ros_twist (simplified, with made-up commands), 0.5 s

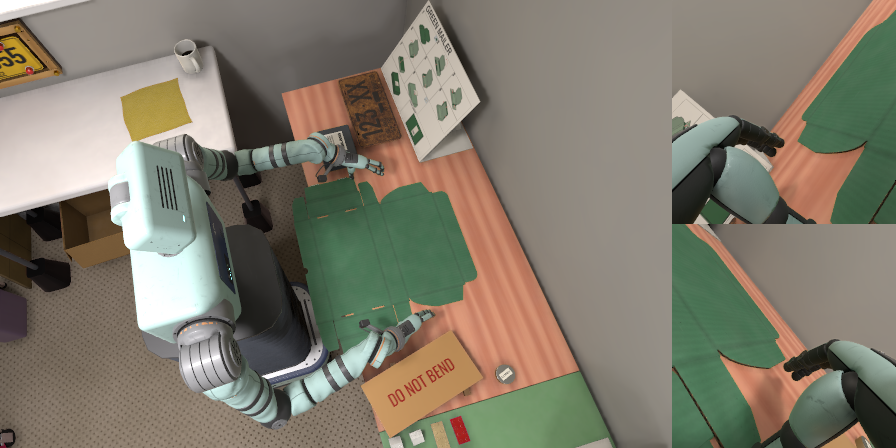R 497 -225 888, 33 9 -94, 90 26 34, 81, tips 13 -11 103, 18 89 104, 3 90 105. L 501 256 926, 32 -11 -94, -89 29 -34, 81, tips 13 11 103, 18 -89 104, 3 -90 105. Base. Camera 278 -418 2202, 6 39 -92, 96 -27 -5

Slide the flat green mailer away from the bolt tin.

right_twist: {linear: {x: -0.023, y: 0.002, z: 0.071}, angular: {x: 0.05, y: 0.07, z: -0.07}}
right_gripper: {position: 0.081}
right_thumb: {thumb_x: 0.000, thumb_y: 0.002, thumb_z: 0.001}
right_index: {index_x: 0.000, index_y: 0.000, index_z: 0.000}
right_middle: {middle_x: 0.000, middle_y: 0.000, middle_z: 0.000}
left_twist: {linear: {x: -0.199, y: -0.056, z: 0.016}, angular: {x: -0.03, y: -0.07, z: -0.46}}
left_gripper: {position: 0.081}
left_thumb: {thumb_x: 0.000, thumb_y: 0.000, thumb_z: 0.000}
left_index: {index_x: 0.000, index_y: 0.000, index_z: 0.000}
left_middle: {middle_x: 0.000, middle_y: 0.000, middle_z: 0.000}
cmd_vel: {linear: {x: 0.000, y: 0.000}, angular: {z: 0.000}}
